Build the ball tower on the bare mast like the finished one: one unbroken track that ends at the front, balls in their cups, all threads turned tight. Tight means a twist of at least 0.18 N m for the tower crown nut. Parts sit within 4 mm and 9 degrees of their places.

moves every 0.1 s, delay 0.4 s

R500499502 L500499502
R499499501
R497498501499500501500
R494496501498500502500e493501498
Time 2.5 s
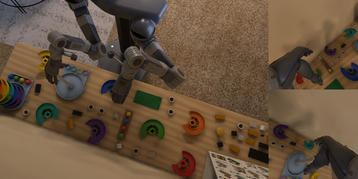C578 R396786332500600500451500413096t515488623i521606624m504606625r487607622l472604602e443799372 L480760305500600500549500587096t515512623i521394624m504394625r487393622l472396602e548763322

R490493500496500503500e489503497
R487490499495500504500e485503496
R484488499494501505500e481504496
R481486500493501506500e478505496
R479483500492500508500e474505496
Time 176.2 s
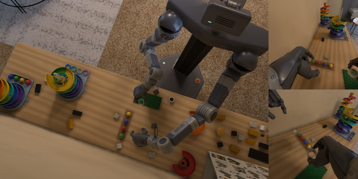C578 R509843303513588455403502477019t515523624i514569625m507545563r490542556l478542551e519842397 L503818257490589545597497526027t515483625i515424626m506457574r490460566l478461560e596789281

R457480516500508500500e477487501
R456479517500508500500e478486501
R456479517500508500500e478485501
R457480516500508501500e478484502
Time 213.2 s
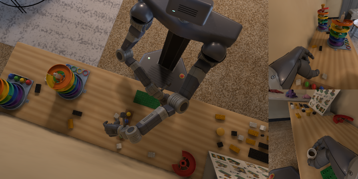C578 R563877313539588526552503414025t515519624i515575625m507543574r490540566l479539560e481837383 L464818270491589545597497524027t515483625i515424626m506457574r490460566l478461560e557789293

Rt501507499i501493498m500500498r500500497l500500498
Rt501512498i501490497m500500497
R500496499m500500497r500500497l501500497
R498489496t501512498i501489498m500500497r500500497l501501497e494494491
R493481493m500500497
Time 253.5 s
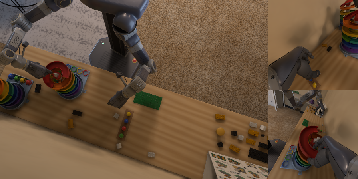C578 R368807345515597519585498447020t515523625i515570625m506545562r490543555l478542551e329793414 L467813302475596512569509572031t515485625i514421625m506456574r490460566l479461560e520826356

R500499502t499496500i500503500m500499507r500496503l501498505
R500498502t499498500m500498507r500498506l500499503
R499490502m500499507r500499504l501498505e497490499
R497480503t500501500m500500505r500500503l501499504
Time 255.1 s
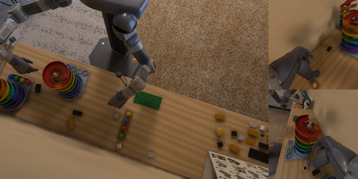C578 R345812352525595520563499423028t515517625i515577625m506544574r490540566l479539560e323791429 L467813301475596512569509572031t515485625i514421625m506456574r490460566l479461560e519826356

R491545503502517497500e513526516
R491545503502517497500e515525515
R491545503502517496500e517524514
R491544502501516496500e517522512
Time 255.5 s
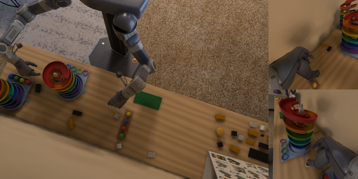C578 R341829352534593517544500410028t515517625i515577625m506544574r490540566l479539560e327805437 L467813302475596512569509572031t515485625i514421625m506456574r490460566l479461560e519826356

R493536502501513498500e514517509
R495526502500510499500e511512506
R498515501500506499500
R499506501
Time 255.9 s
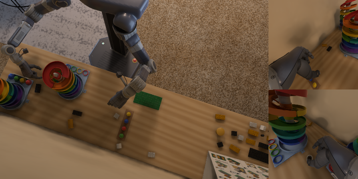C578 R337852352544589509516502401028t515517625i515577625m506544574r490540566l479539560e334816444 L467813302475596512569509572031t515485625i514421625m506456574r490460566l479461560e520826356

R500501501500501500500
R500500501
hold
hold
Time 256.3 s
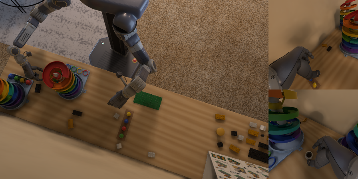C578 R335862352547588504503502400028t515517625i515577625m506544574r490540566l479539560e339822447 L467813302475596512569509572031t515485625i514421625m506456574r490460566l479461560e519826356

R505512497t500497500i500503500
R510524494
R509526495
R505523498
R503518500
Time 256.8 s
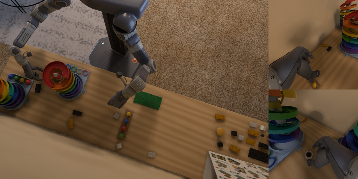C578 R335863353547588503502502400028t515517625i515577625m506544574r490540566l479539560e339822448 L467813302475596512569509572031t515485625i514421625m506456574r490460566l479461560e519826356

R501512500
R500506501
R501502501
hold
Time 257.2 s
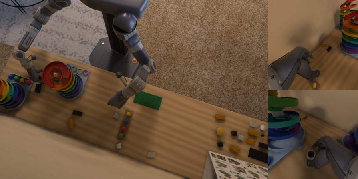C578 R338874350547588504502503400032t515514625i515579625m506544574r490540566l479539560e342826445 L467813301475596512569509572031t515485625i514421625m506456574r490460566l479461560e519826356

hold
R500499501t500505500i500496500
Rt500506500i500495500
Rt500506500i500495500
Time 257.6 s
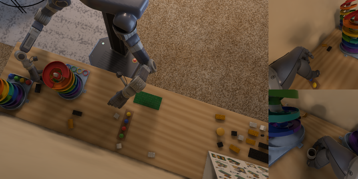C578 R338878350547588503502502400032t515514625i515579625m506544574r490540566l479539560e344827445 L467813302475596512569509572031t515485625i514421625m506456574r490460566l479461560e519826356

Rt500505500i500495500
Rt500505500i500495500
Rt500505500i500495500
Rt500505500i500495500
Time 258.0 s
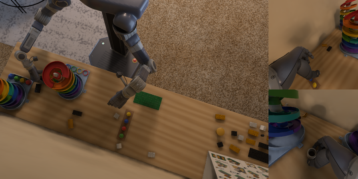C578 R339878350547588503502502400026t515518625i515576625m506544574r490540566l479539560e344827445 L467813302475596512569509572031t515485625i514421625m506456574r490460566l479461560e519826356

Rt500504499i500496499l500500499
Rt501508498i501492498m500500498r500501498l500500498
Rt501512497i502488497m500500497r500500497l501500497
R500498500m500500497
R498492497t501512497m500500497r500500497l501501497
R496484494m500500497r500500497e490491495
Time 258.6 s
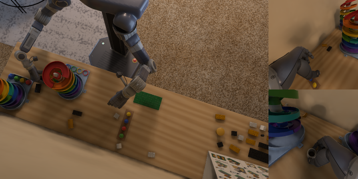C578 R339877350547588503502502400020t515523625i515571626m506544574r490540566l479539559e344827445 L467813302475596512569509572031t515485625i514421625m506456574r490460566l479461560e519826356

R495474490i501488497m500500497l500500498e486487493
R494465486500501500500m500500497r499500497l500500498e485485489
R494457483500502500500e485482487
R495452481500503500500m500500497r500501497l500501498e484480486
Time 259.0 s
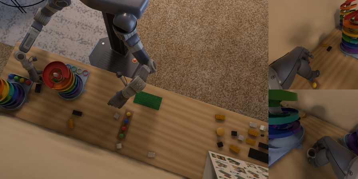C578 R338875349547588503502502400018t515524624i516571625m506544570r491540562l479540556e343826444 L467813302475596512569509572031t515485625i514421625m506456574r490460566l479461560e519826356

R497450481499503500500e484478486
R498450482499503500500i501489498m500500497r500501498l500501498
R498449483500504500500
R499450483500504500500
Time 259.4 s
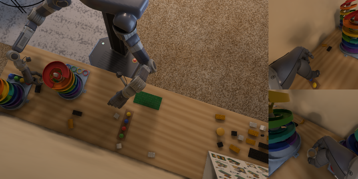C578 R335862343547588503501503400018t515524624i516570625m506544567r490540559l479540554e337820440 L467813302475596512569509572031t515485625i514421625m506456574r490460566l479461560e519826356

R501450484500504500500m500501499r500501499l500501499e488473484
R505449486500504500500e489472485
R512450490500504500500e492475488
R519452494500504500500r499502499e494478491
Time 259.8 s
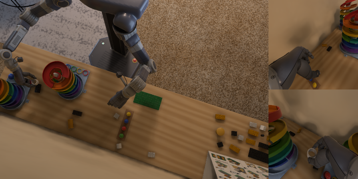C578 R334837334547588500495502400018t515524624i516571625m506544564r490541557l478541552e330810434 L467813302475596512569509572031t515485625i514421625m506456574r490460566l479461560e520826356

R527455499499505500500e494481496
R534461505500505499500
R540468511500504499500
R544474514500504500500
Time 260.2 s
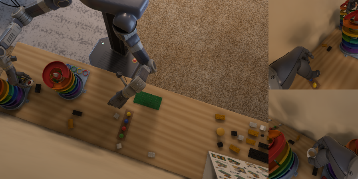C578 R337814328547588497489503401019t515524624i516571625m506545563r490542556l478542551e325798428 L467813301475596512569509572031t515485625i514421625m506456574r490460566l479461560e520826356

R544479516500504500500
R542483517500503499500e498491499
R533488514500502499500e498491499
R523491510500502500500
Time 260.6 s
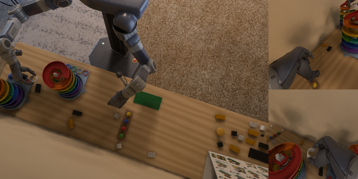C578 R353798330546588494482502402019t515524624i516571625m506545563r490543555l478542551e323791427 L467813302475596512569509572031t515485625i514421625m506456574r490460566l479461560e520826356

R513495506
R505498503500500499500
R502499502
hold
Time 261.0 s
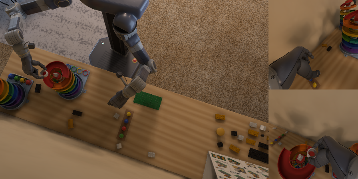C578 R370792336546588491477502403019t515524624i516571625m506545563r490543555l478542551e322787427 L467813302475596512569509572031t515485625i514421625m506456574r490460566l479461560e520826356

hold
R500499501
hold
hold
R509501501
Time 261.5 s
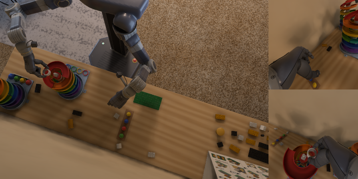C578 R372791337546588491477503403019t515524624i516571625m506545563r490543555l478542551e322786427 L467813301475596512569509572031t515485625i514421625m506456574r490460566l479461560e520826356

R518503502499500501500
R518503502
R513502501
R510502501
R507502501
R503505501
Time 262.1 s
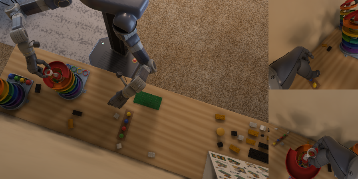C578 R376792337546588491477502403019t515524624i516571625m506545563r490543555l478542551e322787425 L467813302475596512569509572031t515485625i514421625m506456574r490460566l479461560e520826356

R501509502
R500513502
R499515501e500508506
R500516501
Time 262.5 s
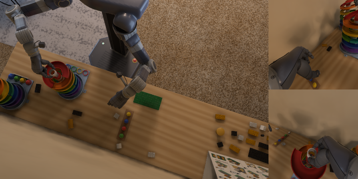C578 R381793337546588490477502403019t515524624i516571625m506545563r490543555l478542551e323787423 L467813301475596512569509572031t515485625i514421625m506456574r490460566l479461560e520826356

R500516502
R500510501
R500505501
hold
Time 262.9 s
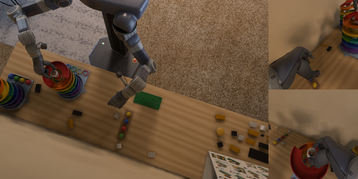C578 R381798337546588490477502403019t515524624i516571625m506545563r490543555l478542551e323790425 L467813301475596512569509572031t515485625i514421625m506456574r490460566l479461560e520826356

hold
hold
Rt500506499i500494499
Rt500501500i500499500
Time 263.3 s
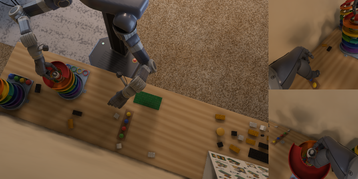C578 R381803337546588491477502403019t515524624i516571625m506545563r490543555l478542551e324793427 L467813301475596512569509572031t515485625i514421625m506456574r490460566l479461560e520826356

Rt500498500i500501500
Rt500497500i500503500
Rt500496500i500504500
hold
Rt500497500m500499504r500498504l501498502
Rt500498500m500499506l500499503
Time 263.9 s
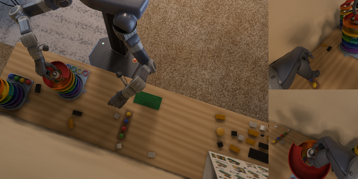C578 R381803337546588490477502403021t515523624i515572626m506545563r490543555l478542551e324793427 L467813301475596512569509572031t515485625i514421625m506456574r490460566l479461560e520826356

Rm500500507r500498507l501498506
Rm500500506r500500504l500499503
Rm500500505r500500503l501498503
Rm500499504r500500502l501499503
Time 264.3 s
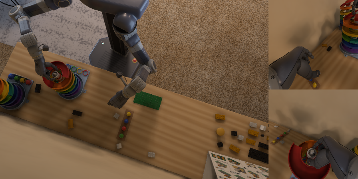C578 R381803337546588490477502403026t515519624i515576626m506545563r490543556l478542551e324793427 L467813301475596512569509572031t515485625i514421625m506456574r490460566l479461560e520826356

Rr500500502
Rm500500501r500500502
Rr500500502l500500501
R499494502l500500501 L503505499500501499500t500497500i501503500
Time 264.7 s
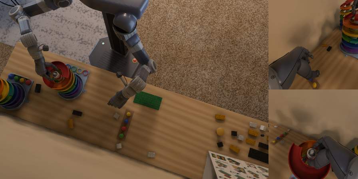C578 R381803337546588490477502403027t515518624i515576626m506544572r490541562l478540556e324793427 L467813301475596512569509572031t515485625i514421625m506456574r490460566l479461560e520826356

R495485503r500499501 L508516495500503499500t500491499i501509499m500500498r500500498l500500499
R488476505 L513527491499504498500t500496500i501504500m500501500r499500500l500501500
R481470508 L517536487499506497500t500501500i500498500m500500501r500500501
R478471510e494484509 L519542486499507496500l500500501
R480476509e495486509 L521543485499507496500
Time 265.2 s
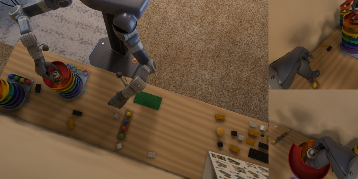C578 R380803337546588490477502403027t515518624i515576626m506543574r490541565l479539559e324793427 L468814301476596512569508572031t515485625i515422625m506456574r490460566l479461560e520827356

R486484506 L521543485499507496500
L521544485498507496500
R499499501 L520543485498507496500
L519541485498507496500
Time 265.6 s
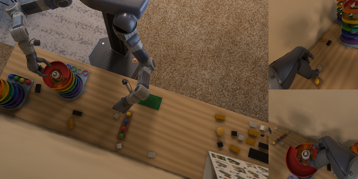C578 R373791340546588490477501403027t515518624i515576626m506543574r490540566l479539559e322787429 L475829295481597513575506566027t515482624i515424625m506456574r490460566l479461560e518830361

L517535488498506496500e504497496
L513526492498504497500e504497497
L509515495499502498500
L504505498
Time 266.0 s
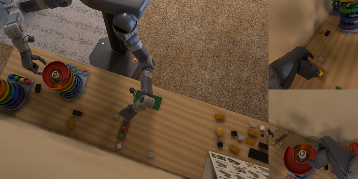C578 R369787341546588490477502403027t515518624i515576626m506543574r490540566l479539559e321785430 L484849288488598513582502557029t515483624i515423625m506456575r490460566l479461560e518831363

hold
L499499501
hold
Le506497500
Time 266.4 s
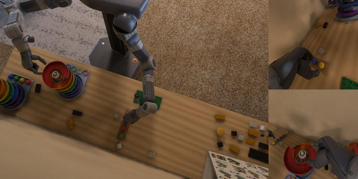C578 R369787341546588490477502403027t515518624i515576626m506543574r490540566l479539559e321785430 L490861284493599512586500551029t515483624i515423625m506456575r490460566l479461560e519830362

Le516491501
Le522486502
Le524483501
Le524481500
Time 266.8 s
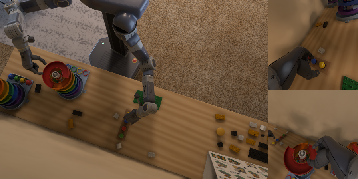C578 R369787341546588490477502403027t515518624i515576626m506543574r490540566l479539559e321785430 L490862283493599512586500551029t515483624i515423625m506456575r490460566l479461560e519830362

Le523479499
Le522477498
Le521475497
Le519473496
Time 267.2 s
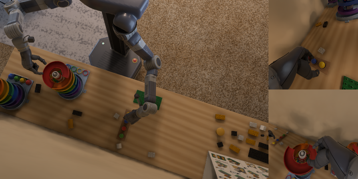C578 R369787341546588490477502403027t515518624i515576626m506543574r490540566l479539559e321785430 L490862283493599512586499551029t515483624i515423625m506456575r490460566l479461560e528825362

Le517472495
Le515471493
Le513470492
Le510470491
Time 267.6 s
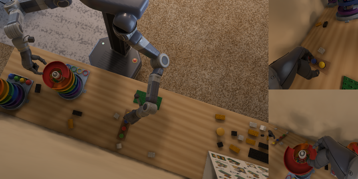C578 R369787341546588490477502403027t515518624i515576626m506543574r490540566l479539559e321785430 L490862283493599512586499551029t515483624i515423625m506456575r490460566l479461560e538814362

Le507475492
L500499501
hold
L500499501
